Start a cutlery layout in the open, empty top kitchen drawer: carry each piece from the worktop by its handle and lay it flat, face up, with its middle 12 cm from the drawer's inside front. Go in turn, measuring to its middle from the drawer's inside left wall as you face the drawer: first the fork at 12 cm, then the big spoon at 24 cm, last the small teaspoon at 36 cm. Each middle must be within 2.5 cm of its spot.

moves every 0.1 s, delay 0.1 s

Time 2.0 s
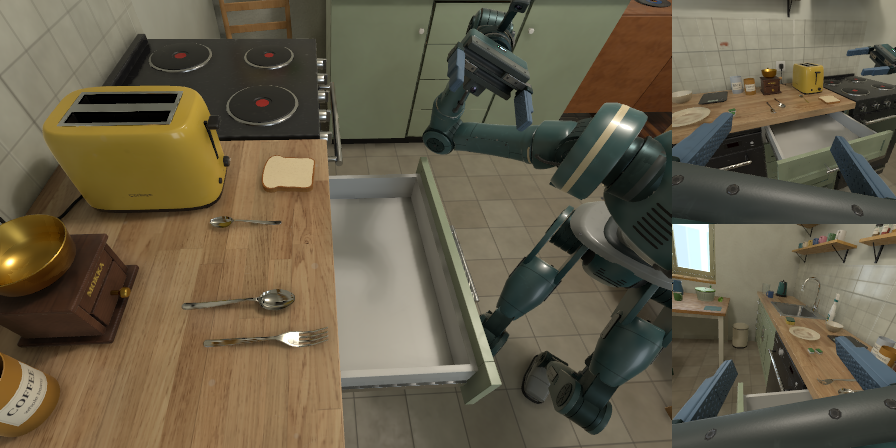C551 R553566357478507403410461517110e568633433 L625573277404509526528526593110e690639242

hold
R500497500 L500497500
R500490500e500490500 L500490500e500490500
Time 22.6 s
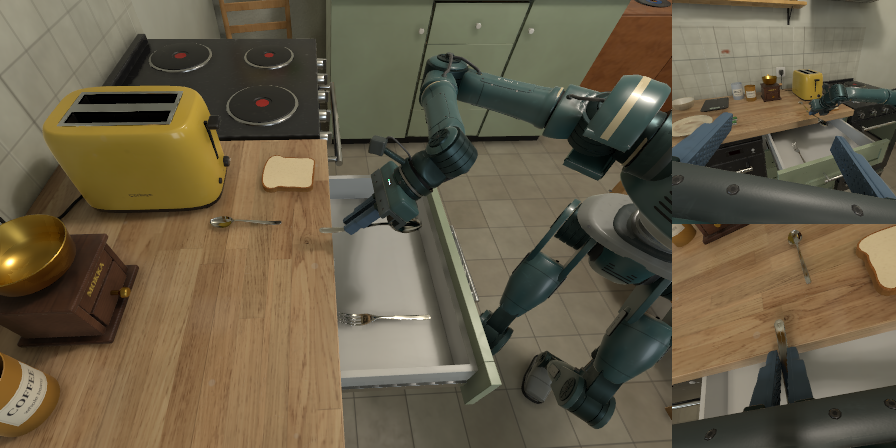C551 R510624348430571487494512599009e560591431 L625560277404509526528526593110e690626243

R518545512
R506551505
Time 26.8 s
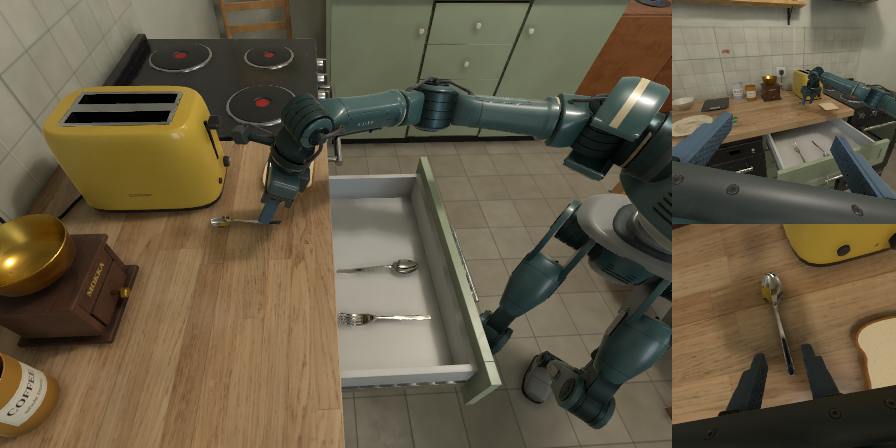C551 R466625356459591497495501600039e546594401 L625560277404509526528526593110e690626242

R494509501501499500492
R489518501501498500488
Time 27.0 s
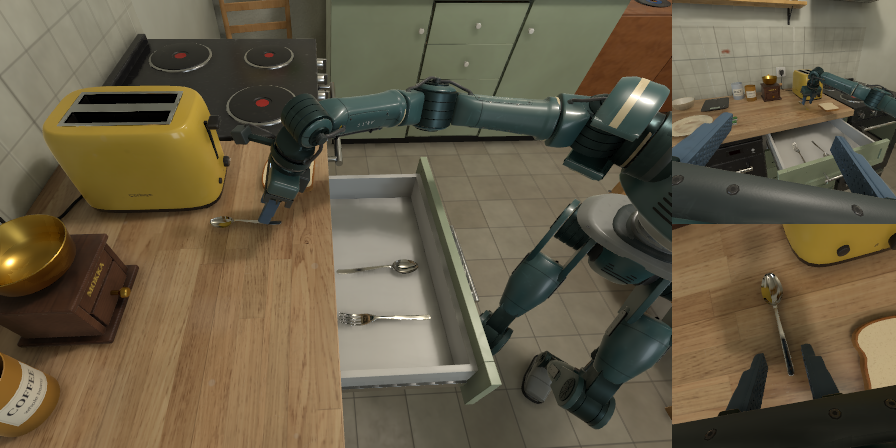C551 R465626357459591498494500600039e546594401 L625560277404509526528526593110e690626242

R490521500
R494518500
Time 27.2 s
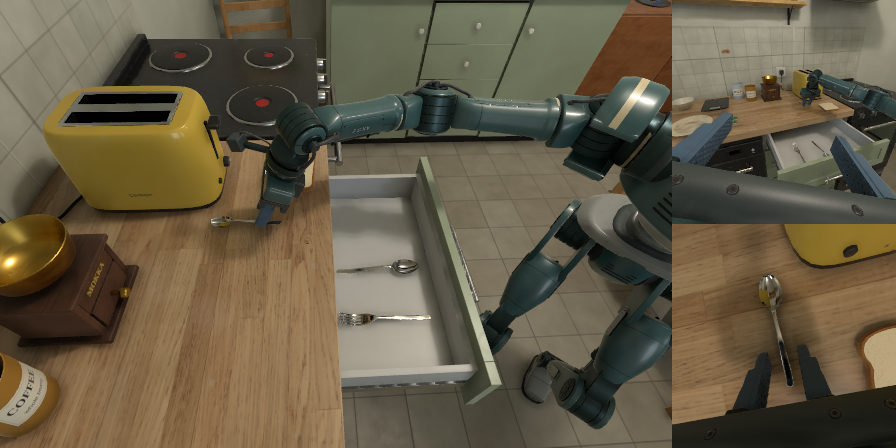C551 R462631357460591498493500600027e546595399 L625560277404509526528526593110e690626242

R497510500
hold
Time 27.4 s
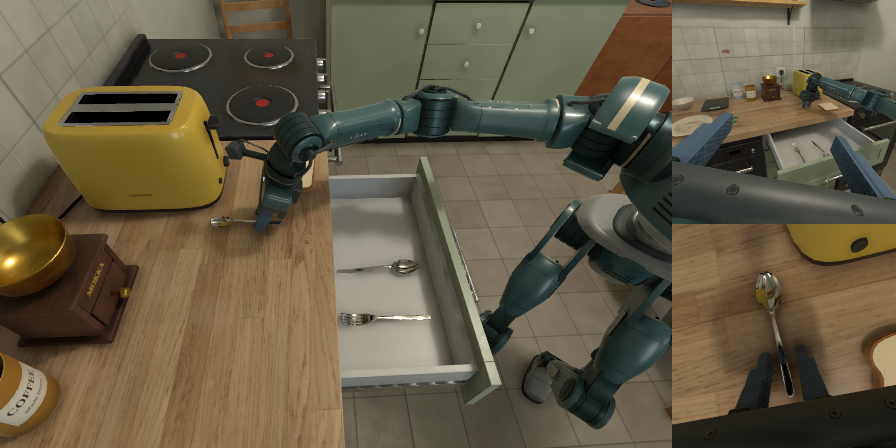C551 R462633357459591498493500600027e546596399 L626560277404509526528526593110e690626242

hold
R499502500500500500497
hold
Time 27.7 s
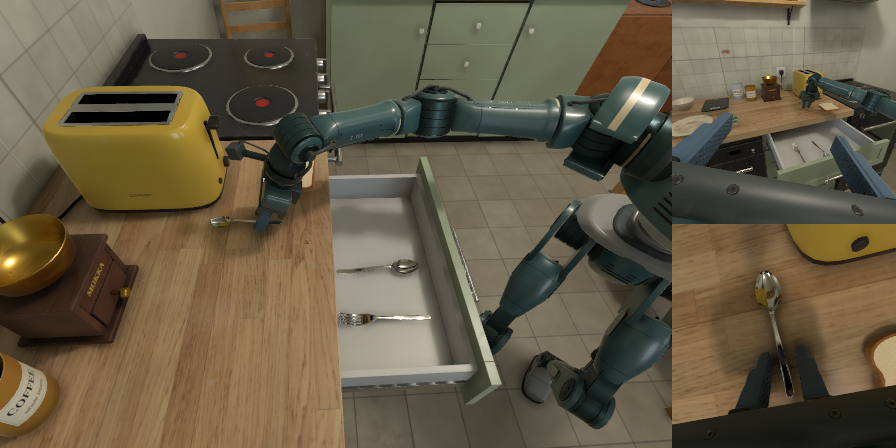C551 R462633357459591498493500600027e546596399 L626560277404509526528526593110e690626242

R499502500500500500475
R499502499
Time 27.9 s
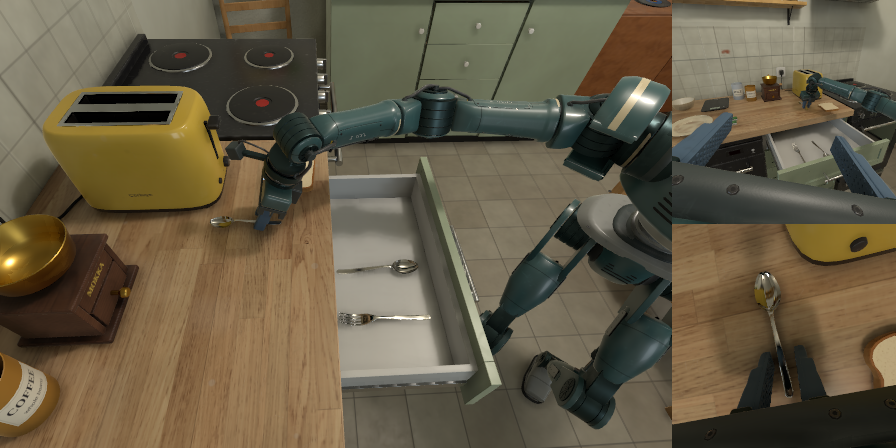C551 R462633357459591498493499600021e546596399 L626560277404509526528526593110e690626242

hold
hold
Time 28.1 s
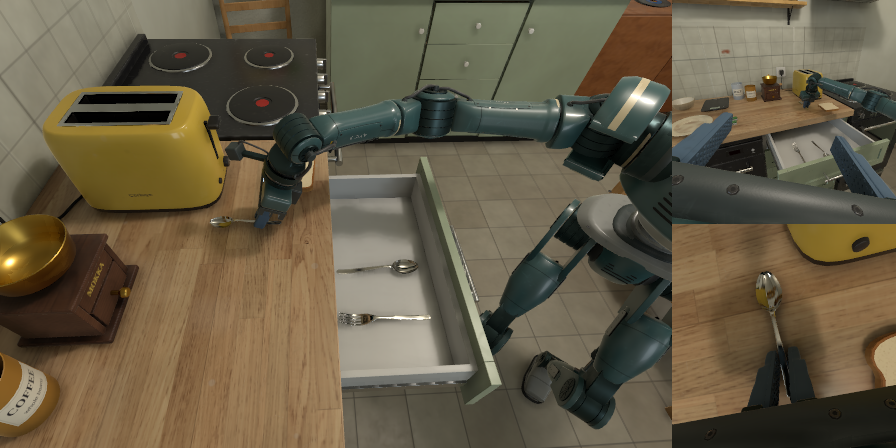C551 R462633357459591498493499600007e546596399 L626560277404509526528526593110e690626242

R500500501
R502491501
